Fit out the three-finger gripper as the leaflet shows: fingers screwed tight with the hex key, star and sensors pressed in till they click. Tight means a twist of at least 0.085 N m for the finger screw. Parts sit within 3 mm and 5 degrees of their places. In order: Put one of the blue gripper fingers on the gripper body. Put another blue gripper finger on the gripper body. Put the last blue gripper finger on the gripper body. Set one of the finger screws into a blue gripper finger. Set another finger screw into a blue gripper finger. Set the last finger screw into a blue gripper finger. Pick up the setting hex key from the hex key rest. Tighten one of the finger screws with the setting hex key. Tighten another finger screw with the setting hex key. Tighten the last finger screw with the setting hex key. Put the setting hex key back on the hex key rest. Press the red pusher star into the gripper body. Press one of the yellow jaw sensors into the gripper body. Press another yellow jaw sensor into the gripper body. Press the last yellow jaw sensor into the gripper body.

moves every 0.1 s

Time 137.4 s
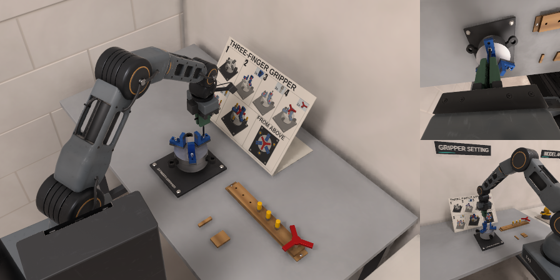C546 R495746509499600500549500413005e453652451

R501504500500560500500
R501504500500560500500
R501504500500560500500
R501504500500560500500
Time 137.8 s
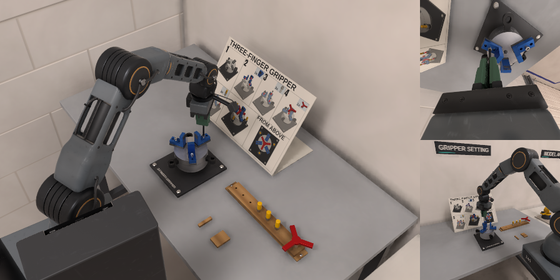C546 R495746509499600500464500407005e453652451

R501504500500560500500
R501504500499560500500
R501504500499560500500
R500504499500560500500
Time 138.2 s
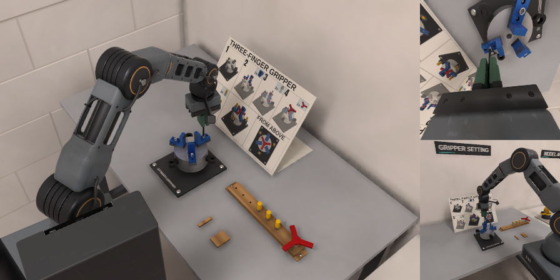C546 R495746509499600500405499469005e453652451

R500503499500557500500
R500502500499536500500
R500500500499510500500
R500499499500479500500
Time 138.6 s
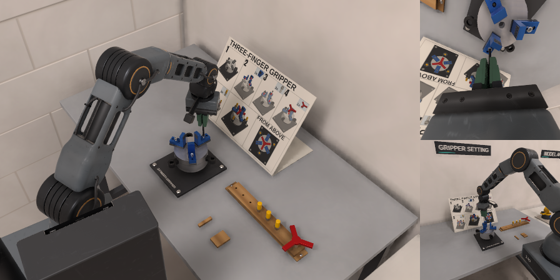C546 R495746509499600500402499520005e453652451

R500499499500454500500
R500499499500443499500
R500499500500442499500
R501499500500441499500
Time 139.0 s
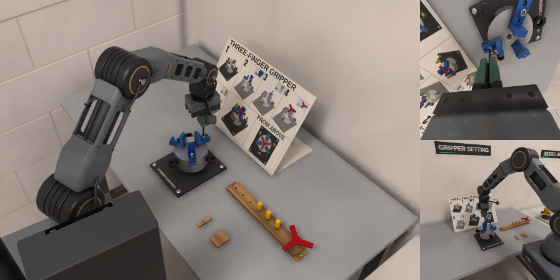C546 R495746509500600501410500456005e453652450

R501500500499440499500
R501500500500441499500
R501500500500442499500
R501500500500441499500
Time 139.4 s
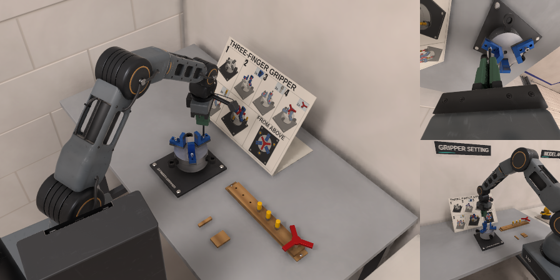C546 R495746509499600500489500401005e453652451

R501500500500441499500
R501500500500441499500
R501500500500441499500
R501500500500441499500
